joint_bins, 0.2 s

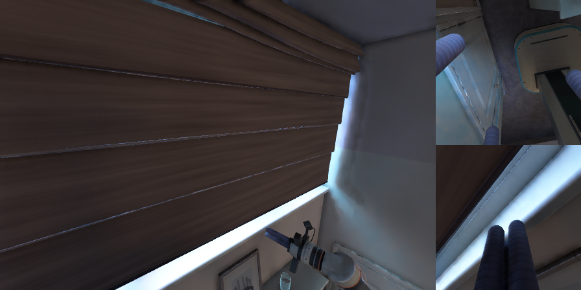R joints 144 147 53 123 98 40 -57, 499 -550 1129, 98 20 0, 20 -98 -7, 8. L joints 170 4 1 144 -2 -31 17, 368 240 1038, -1 0 -100, 0 -100 0, 116. Torso joints 801. Head -34 13. Camera 130 -55 1613, 81 -55 -22, -56 -83 0

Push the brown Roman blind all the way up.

124 116 122 126 133 113 135 1 128 128 128 128 128 128 128 255 128 128 128
